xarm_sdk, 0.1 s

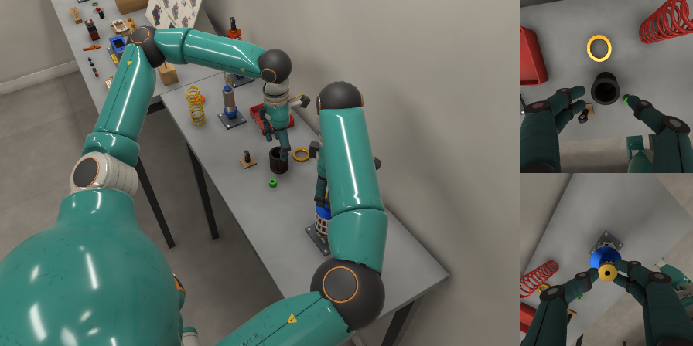R 515 60 155, 0 0 -100, -67 -75 0, 19, tips 0 -18 145, 12 18 147, -12 17 146. L 494 304 85, 0 0 -100, -4 -100 0, 59, tips 0 39 145, 12 -38 147, -12 -38 147. Base. Camera 240 -401 826, 18 64 -75, 94 -34 -7
right.set_servo_cartesian([514.7, 60.1, 155.4, 179.8, -0.2, -41.8])
right.set_gripper_position(126)
right.move_thumb(0.0, -18.4, 145.1)
right.move_index(11.5, 18.2, 146.7)
right.move_middle(-11.5, 16.6, 146.4)
left.set_servo_cartesian([494.2, 304.0, 85.1, -179.7, -0.1, -2.2])
left.set_gripper_position(401)
left.move_thumb(0.0, 38.9, 145.4)
left.move_index(11.5, -37.5, 146.8)
left.move_middle(-11.5, -37.8, 147.0)
base.move(0.0, 0.0, 0.0)

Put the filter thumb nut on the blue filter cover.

right.set_servo_cartesian([515.2, 60.2, 154.5, 179.9, -0.2, -41.3])
right.set_gripper_position(26)
right.move_thumb(0.0, -9.2, 142.0)
right.move_index(11.5, 10.1, 144.5)
right.move_middle(-11.5, 10.8, 144.8)
left.set_gripper_position(407)
left.move_thumb(0.0, 39.9, 145.4)
left.move_index(11.5, -37.9, 146.9)
left.move_middle(-11.5, -37.7, 147.0)
base.move(-0.2, -0.1, 0.0)
